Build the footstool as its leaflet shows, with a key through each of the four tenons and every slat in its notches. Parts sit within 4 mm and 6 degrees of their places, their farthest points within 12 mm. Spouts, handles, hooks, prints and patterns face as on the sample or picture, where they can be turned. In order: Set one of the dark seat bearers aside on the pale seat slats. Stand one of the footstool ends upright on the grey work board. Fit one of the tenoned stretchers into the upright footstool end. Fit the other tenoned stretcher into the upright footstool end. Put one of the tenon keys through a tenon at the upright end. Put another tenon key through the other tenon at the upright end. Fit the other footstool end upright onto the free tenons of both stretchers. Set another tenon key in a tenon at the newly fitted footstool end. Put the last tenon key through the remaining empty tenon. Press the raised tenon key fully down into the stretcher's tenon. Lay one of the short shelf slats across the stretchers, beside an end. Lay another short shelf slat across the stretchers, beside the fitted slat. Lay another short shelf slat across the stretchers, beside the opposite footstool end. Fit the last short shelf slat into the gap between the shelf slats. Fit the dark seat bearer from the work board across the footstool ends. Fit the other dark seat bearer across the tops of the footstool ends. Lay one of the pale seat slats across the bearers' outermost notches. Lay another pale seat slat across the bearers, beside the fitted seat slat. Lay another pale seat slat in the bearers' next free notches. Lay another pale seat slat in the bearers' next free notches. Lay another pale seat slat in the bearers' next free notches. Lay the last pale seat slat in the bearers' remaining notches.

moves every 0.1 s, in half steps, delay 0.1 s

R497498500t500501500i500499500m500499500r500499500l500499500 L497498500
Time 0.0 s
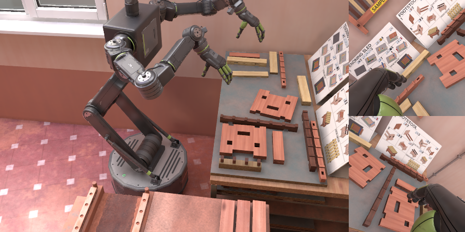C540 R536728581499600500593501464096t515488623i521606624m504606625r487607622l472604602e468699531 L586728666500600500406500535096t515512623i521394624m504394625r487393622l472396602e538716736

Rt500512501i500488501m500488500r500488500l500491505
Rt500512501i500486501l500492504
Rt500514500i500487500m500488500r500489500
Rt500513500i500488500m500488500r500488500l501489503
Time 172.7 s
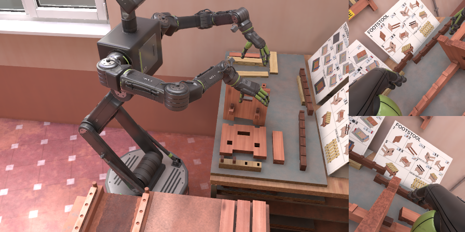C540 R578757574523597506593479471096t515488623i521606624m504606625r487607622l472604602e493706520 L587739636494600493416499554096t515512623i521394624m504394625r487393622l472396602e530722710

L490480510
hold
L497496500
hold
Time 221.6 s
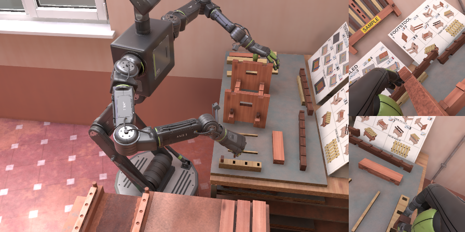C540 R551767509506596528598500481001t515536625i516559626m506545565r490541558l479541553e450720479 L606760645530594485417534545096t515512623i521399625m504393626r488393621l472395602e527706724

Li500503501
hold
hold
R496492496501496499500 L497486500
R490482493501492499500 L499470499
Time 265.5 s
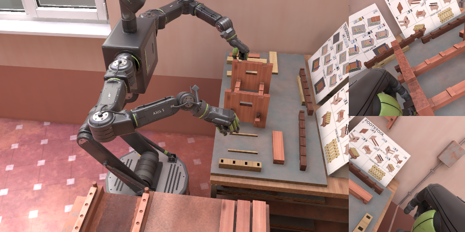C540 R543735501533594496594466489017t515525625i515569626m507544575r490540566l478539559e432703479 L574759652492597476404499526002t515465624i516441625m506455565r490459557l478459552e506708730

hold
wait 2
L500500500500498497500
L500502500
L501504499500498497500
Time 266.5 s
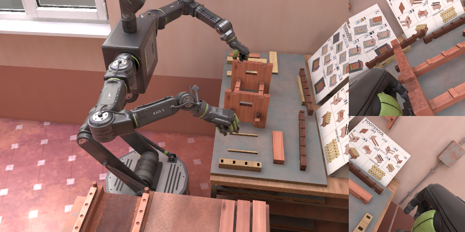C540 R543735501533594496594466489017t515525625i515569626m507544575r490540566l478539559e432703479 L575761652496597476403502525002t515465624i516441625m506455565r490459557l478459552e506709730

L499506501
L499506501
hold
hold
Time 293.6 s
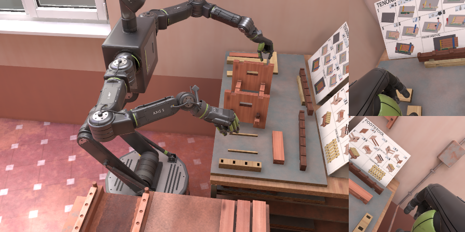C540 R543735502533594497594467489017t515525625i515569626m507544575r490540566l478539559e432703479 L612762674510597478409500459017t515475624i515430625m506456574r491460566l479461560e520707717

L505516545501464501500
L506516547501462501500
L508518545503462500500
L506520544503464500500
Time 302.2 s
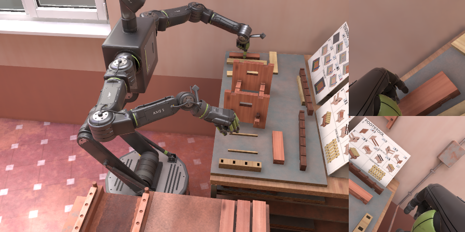C540 R543735502533594496594467489017t515525625i515569626m507544575r490540566l478539559e432703479 L593786726500600501484501401034t515487625i515420626m507456574r490460566l479461560e518715718

hold
L499498501
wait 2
Lt500494500i500505500
hold
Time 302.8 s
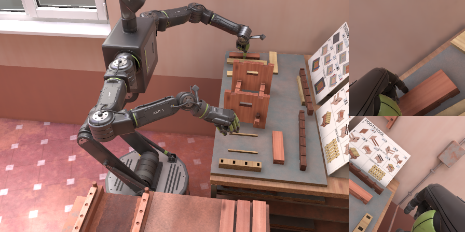C540 R543735502533594496594466489017t515525625i515569626m507544575r490540566l478539559e432703479 L593788726500600501484501401034t515487625i515420626m507456574r490460566l479461560e518715718

Lt500495500i500505500
Lt500496500i500505500
Lt500496500i500502500
Lt500497499i500504499
Lt500492498i500508498m500500498r500500498l500500498
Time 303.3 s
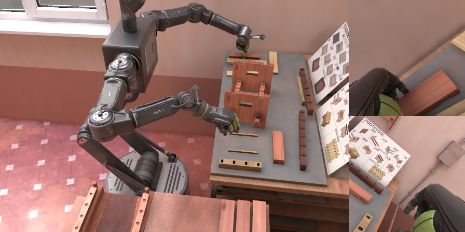C540 R543735502533594496594466489017t515525625i515569626m507544575r490540566l478539559e432703479 L593788726500600501484501401025t515481624i515425625m507456574r490460566l479461559e518715718

Lt500488497i501513497m500500497r500500497l501500497
L497496500t500487498m500500497r500500497
L497492500t501487498i502513498m500500497r500500497l501499497
L499482501m500500497r500500497
L500472500m500500497r500500497l500500498
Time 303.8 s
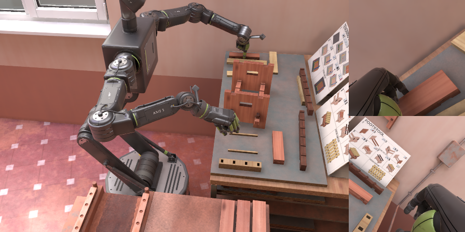C540 R543735502533594496594467489017t515525625i515569626m507544575r490540566l478539559e432703479 L593787726500600501484501401024t515480624i515426625m507456570r490460562l479460556e517715719

L499460493m500500497r500500497l500500498
L496450482
L494444462m500500497r500499497l500499498
L493442440500502500500e509476495
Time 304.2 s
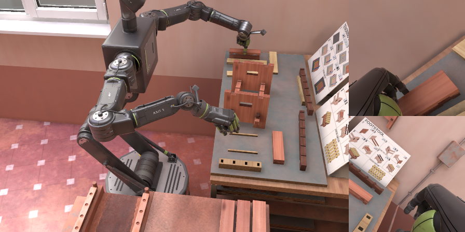C540 R543735502533594496594466489017t515525625i515569626m507544575r490540566l478539559e432703479 L592778724500600501484501401024t515480624i516427625m507456567r490460559l479460553e517712720

L493442423m500500497l500499498e513474488
L492442414500502500500m500499498r499499499l500499499
L491442409499504501500
L491440409
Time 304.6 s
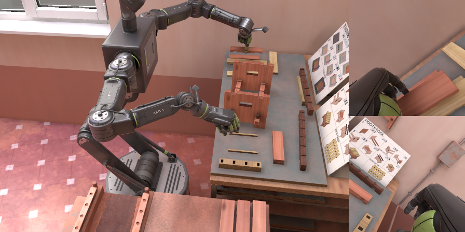C540 R543735501533594496594467489017t515525625i515569626m507544575r490540566l478539559e432703479 L591766706500600501483501401024t515480624i516427625m507455563r490458556l478459551e519708718

L491440409500502500500r500498499
L489442408e532478458
Re500500500 L491442409500504500500e531464454
L491444409e531446445
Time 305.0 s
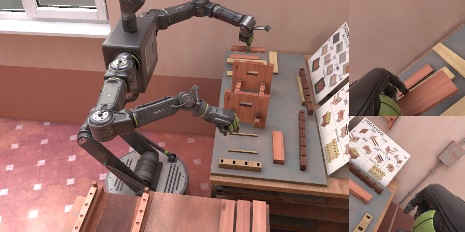C540 R543735501533594496594466489017t515525625i515569626m507544575r490540566l478539559e432702479 L590753686500600501481501402025t515480624i516427625m507455563r490457556l478458551e525704711

L491444409499504501500e528434440
L491442409e524434435
L489444408500502500500e520432428
L491456406501502501500e514434420
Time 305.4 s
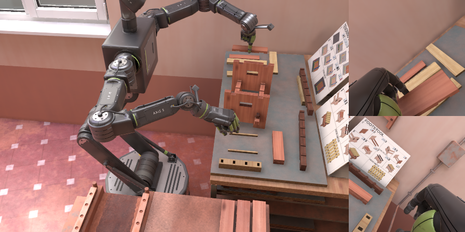C540 R543735501533594496594466489017t515525625i515569626m507544575r490540566l478539559e432703479 L588741666500600501479501402025t515480624i516427625m507455563r490457556l478458551e530691698

L491464404500504500500e510438413
L489474399499504501500e505446407
L488486401e505464404
L491500404500502500500e506492411
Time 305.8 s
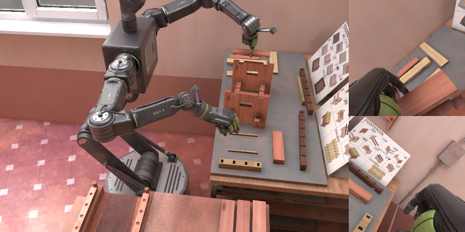C540 R543735501533594497594467489017t515525625i515569626m507544575r490540566l478539559e432703479 L586735643500600501476501403025t515480624i516427625m507455563r490457556l478458551e533677680

L492522416e510518424
L492548433499502499500e511532439
L495572455497502500500e511542456
L496590476e513552468
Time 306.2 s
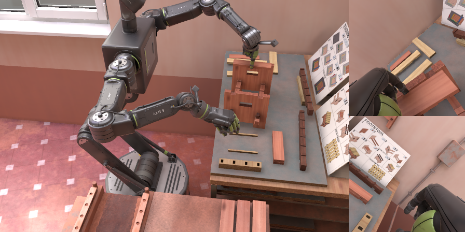C540 R543735501533594497594467489017t515525625i515569626m507544575r490540566l478539559e432703479 L585742626500600501475501403025t515481624i516427625m507455563r490457556l478458551e535679663

L497596489e513560482
L496590496e512560489
L497570500t502487498
L497546500
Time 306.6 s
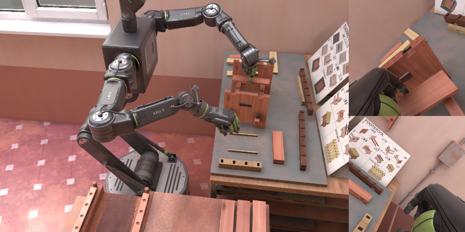C540 R543735501533594496594466489017t515525625i515569626m507544575r490540566l478539559e432702479 L585763623500600501475501403025t515481624i516427625m507455563r490457556l478458551e537691658

L499524501
L497508503
hold
hold
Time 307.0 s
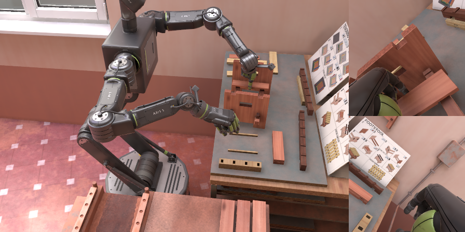C540 R543735501533594497594466489017t515525625i515569626m507544575r490540566l478539559e432702479 L585768623500600501475501403025t516480624i516427625m507455563r490457556l478458551e538695658

hold
hold
hold
L498496504
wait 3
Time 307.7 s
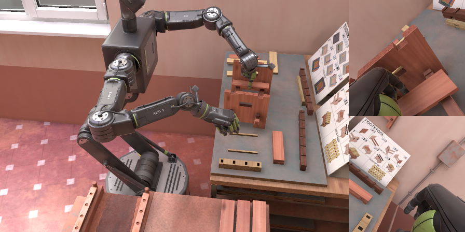C540 R543735501533594497594466489017t515525625i515569626m507544575r490540566l478539559e432702479 L585767623500600501475501403025t516480624i516427625m507455563r490457556l478458551e538695658

L497500503500502500500
L497504503
L499508501500502500500
L500510503500502500500
L497510503
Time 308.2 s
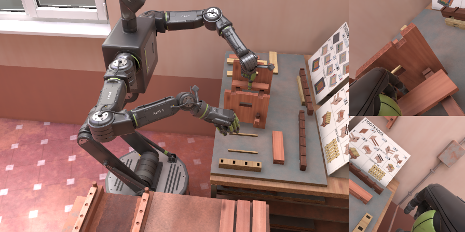C540 R543735501533594497594466489017t515525625i515569626m507544575r490540566l478539559e432702479 L585769623500600501473501404025t516480624i516427625m507455563r490457556l478458551e538696658

L497510503
L499508501
L499508501
hold
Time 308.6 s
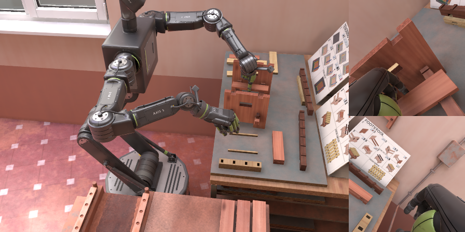C540 R543735501533594497594466489017t515525625i515569626m507544575r490540566l478539559e432702479 L585771623500600501473501404025t516480624i516427625m507455563r490457556l478458551e538697658

L497502503
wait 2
Lt500490498i500509498
Lt500497500i500503500
Lt500501500i500499500
Lt500503500i500497500
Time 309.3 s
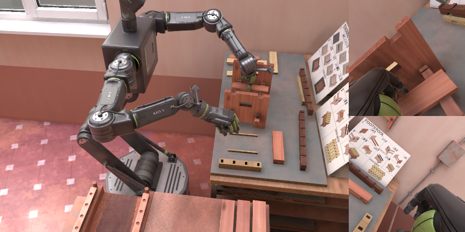C540 R543735501533594497594466489017t515525625i515569626m507544575r490540566l478539559e432702479 L585772623500600501473501404026t516481624i515426625m507455563r490457556l478458551e538698658

L499500501t500505500i500495500
Lt499505500i500495500m500501505r500502504l500501501
Lm500502507r500501503l501502505
Lm500501507r500502507l500501504
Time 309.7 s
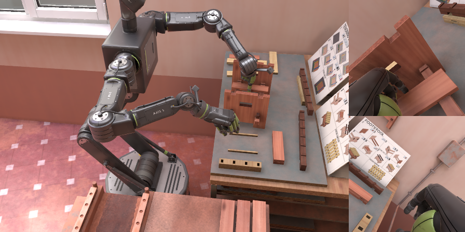C540 R543735501533594497594466489017t515525625i515569626m507544575r490540566l478539559e432702479 L585773623500600501473501404033t516486624i515420625m507456566r490458558l478459552e538698658

Lm500500506r500501504l500501503
L497496500503500500500r500500503l500500502
L497494497507500499500t500499500r500500502
L496492493513500496500r500500502l501500502
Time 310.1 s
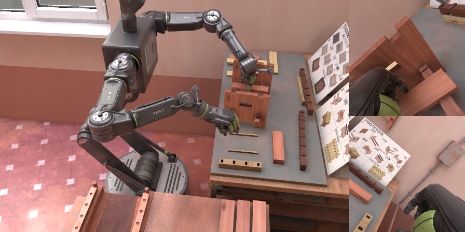C540 R543735501533594497594466489017t515525625i515569626m507544575r490540566l478539559e432702479 L585772623500600503473503404034t515487624i515420625m507457573r490459563l478460556e538698657

L496488490517500495500m500500501r500500502
L495488489519502493500r500500502l500500502
L496488490519502493500r500501501
L496490493514500495500r500501501l500500501
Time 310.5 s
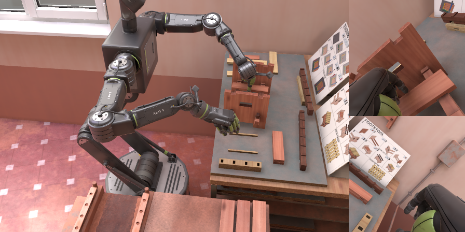C540 R543735501533594497594466489017t515525625i515569626m507544575r490540566l478539559e432702479 L584770621504599515472516405034t515487624i515419625m507457574r490459566l478460559e537699650

L496492496509500497500
L497496500504500499500
hold
hold
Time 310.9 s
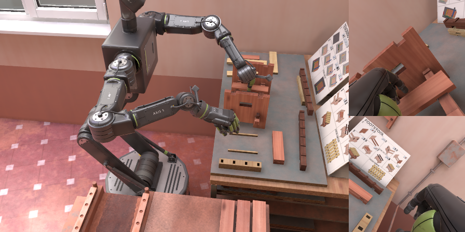C540 R543735501533594497594466489017t515525625i515569626m507544575r490540566l478539559e432702479 L584769620505598521473522406034t515487624i515419625m507457574r490460566l478461559e536700645

hold
Lt500488500i500512500
hold
Lt500489500i500511500
Lt500497499i500504499
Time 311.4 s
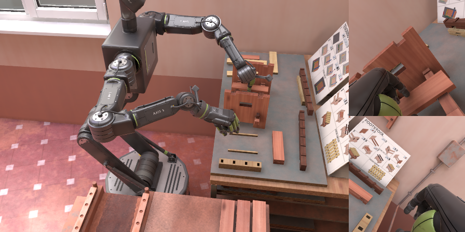C540 R543735501533594497594466489017t515525625i515569626m507544575r490540566l478539559e432702479 L584769620505598521473522406018t515476625i515430625m507457574r490460566l478461559e536700645

Lt500498500i500503500
Lt500498499i500504499
Lt500493499i501508499m500500498r500499498l501500498
Lt500499500i500501500m499500500r500499500l501500500
Lt500496499i500504499m500500499r500500499l500500499
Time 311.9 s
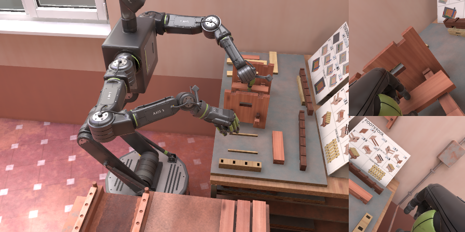C540 R543735501533594497594466489017t515525625i515569626m507544575r490540566l478539559e432702479 L584769620505598521473522406010t516471624i516437625m507457574r490460566l479461559e536700645

L500500503t499503501i499496501m500500501r500500501l500500501e500510500
L498504504i499496501e501516504
L498506507r500500501
L500502508t500501500
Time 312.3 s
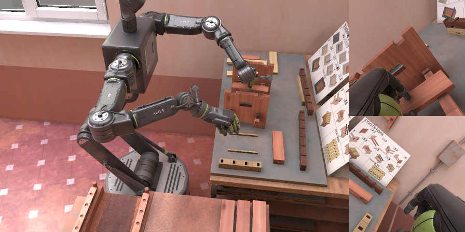C540 R543735501533594497594466489017t515525625i515569626m507544575r490540566l478539559e432702479 L584770620505598521473522406011t515472624i515435625m506457574r490459566l479461559e536701646

L501502513i500499500
L502500517
L504500518i500499500
L504500518
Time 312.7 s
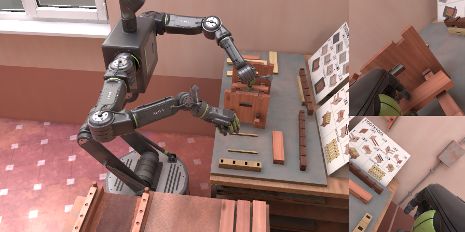C540 R543735501533594497594466489017t515525625i515569626m507544575r490540566l478539559e432702479 L584770622505598521473522406013t515473624i515434625m506457574r490460566l479461559e536702648

L501498518
L501498518
L502498517
L502498517
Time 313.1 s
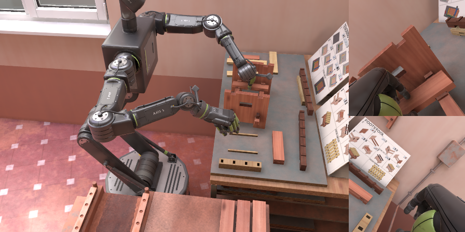C540 R543735501533594497594466489017t515525625i515569626m507544575r490540566l478539559e432702479 L585771625505598521473522406013t515473624i515433625m506457574r490460566l479461559e537701651

L503498514
L500498508
L498498504
hold
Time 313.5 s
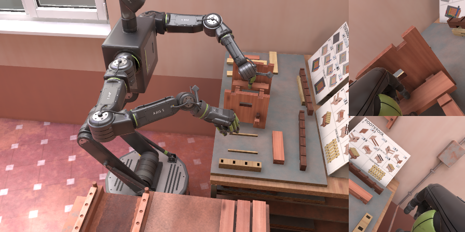C540 R543735501533594497594466489017t515525625i515569626m507544575r490540566l478539559e432702479 L586771628505598521473522406014t515474624i515433625m506457574r490460566l479461559e537701653

Lt500498500
hold
L499498501t501512500i500488500
L497496497t501518500i500484500
L495490491t500517500
L493484484t500506500
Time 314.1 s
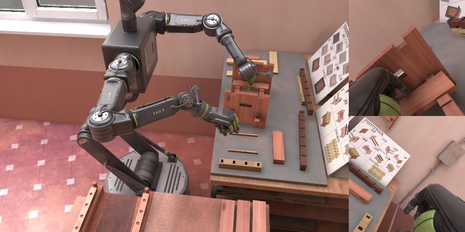C540 R543735501533594497594466489017t515525625i515569626m507544575r490540566l478539559e432702479 L586770627505598521473522406029t516484625i515423626m506457574r490460566l479461559e537701652

L493472481
L492460480500498500500t500498500
L492444483e493466484
L495428489
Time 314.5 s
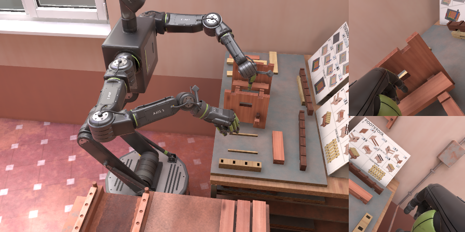C540 R543735501533594497594466489017t515525625i515569626m507544575r490540566l478539559e432702479 L585765623505598521473522406038t515490625i515418625m506457574r490460566l479461559e537699650

L497414500
L498406513
L501412530497500500500
L503424550497498500500e495450547
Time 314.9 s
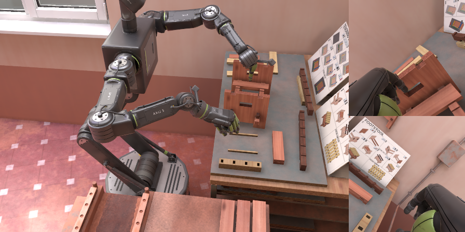C540 R543735501533594497594466489017t515525625i515569626m507544575r490540566l478539559e432703479 L584747622505598521474522406037t515489625i515418625m506457574r490460566l479461559e535688651

L506442572496498501500e490442556
L507460591496496501500e487446570
L505476601496496501500e486456575
L506492605494496503500e486470577
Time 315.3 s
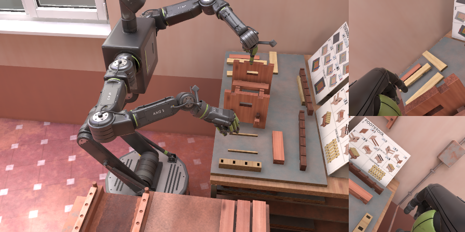C540 R543735501533594497594466489017t515525625i515569626m507544575r490540566l478539559e432703479 L586735636505598518475519405037t515489625i515418625m506457574r490460566l479461559e534676664

L506508602494496503500
L506524599494498500500
L506538596494498500500
L506548593496496501500
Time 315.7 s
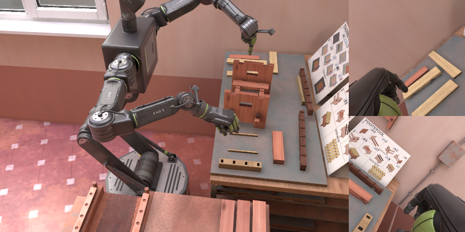C540 R543735501533594497594466489017t515525625i515569626m507544575r490540566l478539559e432703479 L587736658503599514477514404037t515489625i515418625m506457574r490460566l479461559e531673682

L507552591496496501500
L505554589494498500500
L505554589494498500500
L505554589496498501500
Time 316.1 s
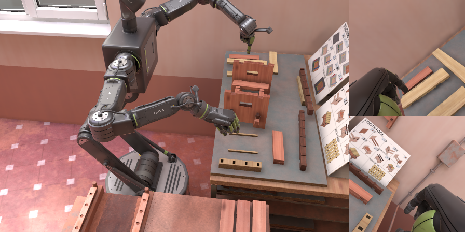C540 R543735501533594497594466489017t515525625i515569626m507544575r490540566l478539559e432703479 L589748678502599510479510403037t515489625i515418625m506457574r490460566l479461559e528680697

L507552591496496501500e482546553
L507554591494496500500e482550551
L505554589494498500500e481548546
L507552588494498500500e479550542
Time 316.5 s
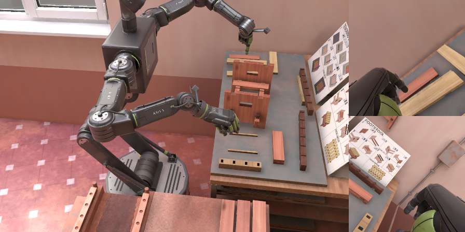C540 R543735501533594497594467489017t515525625i515569626m507544575r490540566l478539559e432703479 L590760697501600506481506402037t515489625i515418625m506457574r490460566l479461559e524689709

L507554588494496500500e481542532
L505556589494496500500
L505554581496498498500
L504552568496498498500
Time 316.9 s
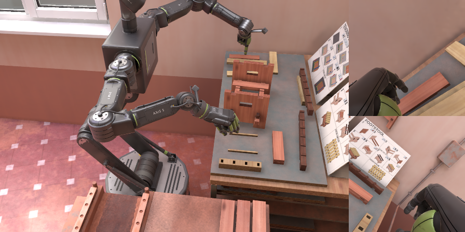C540 R543735502533594496594467489017t515525625i515569626m507544575r490540566l478539559e432703479 L592773717500600502483502401037t515489625i515418625m506457574r490460566l479461559e520698716

L502544551
L501530530
L500516511
L499506501500500500500
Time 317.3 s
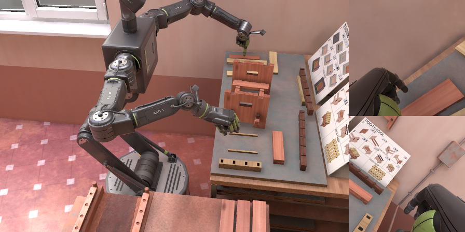C540 R543735502533594496594466489017t515525625i515569626m507544575r490540566l478539559e432703479 L593783728500600500484500401037t515489625i515418625m506457574r490460566l479461559e519704718

hold
hold
L499496501
L499498501
L500500500
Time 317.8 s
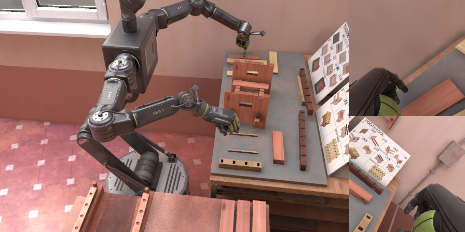C540 R543735502533594496594466489017t515525625i515569626m507544575r490540566l478539559e432703479 L593784729500600500484500401037t515489625i515418625m506457574r490460566l479461559e520704717

L499506499
L499514499501500499500
L500518500
L500518500
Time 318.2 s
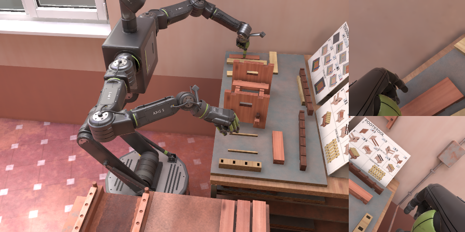C540 R543735502533594496594466489017t515525625i515569626m507544575r490540566l478539559e432703479 L593786728500600501484501401037t515489625i515418625m506457574r490460566l479461559e520705717

L499514501
L498508504
L500502508
L500500511
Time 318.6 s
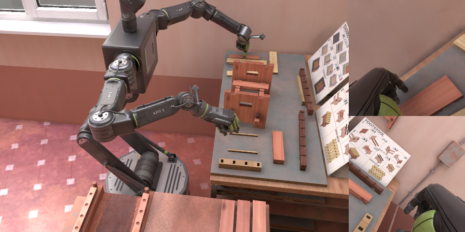C540 R543735502533594496594466489017t515525625i515569626m507544575r490540566l478539559e432703479 L593789729500600501484501401037t515489625i515418625m506457574r490460566l479461559e521707716

L500500514
L500498514
L498498510
Lt500499499
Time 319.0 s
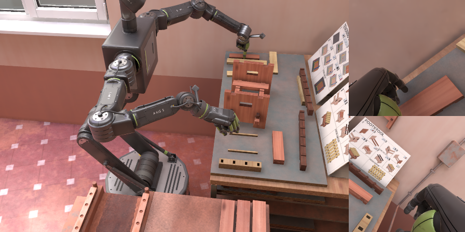C540 R543735501533594496594466489017t515525625i515569626m507544575r490540566l478539559e432703479 L594789732500600501484501401038t515490625i515418625m506457574r490460566l479461559e521708716

L499500499t500498499
L497500491e507496493
L496502490
L497504491500500500500
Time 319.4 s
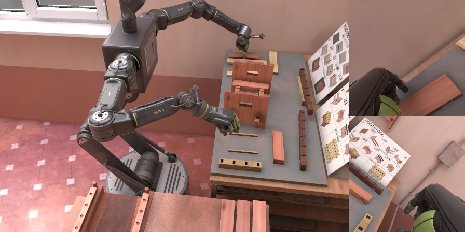C540 R543735502533594496594466489017t515525625i515569626m507544575r490540566l478539559e432703479 L594789731500600501484501401036t515488624i515418625m506457574r490460566l479461559e521707716

L497506497t500501501
L499502499
L499500499
hold
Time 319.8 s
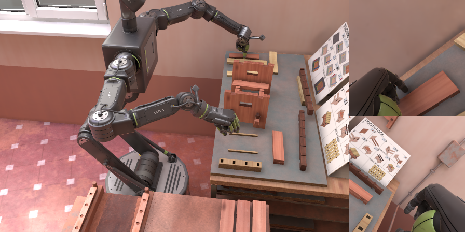C540 R543735502533594496594467489017t515525625i515569626m507544575r490540566l478539559e432703479 L593791730500600501484501401037t515489625i515418625m506457574r490460566l479461559e521708715

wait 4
L497498500
hold
hold
Lt500496500i500505500
hold
Lt500496500i500505500
Lt500496500i500505500
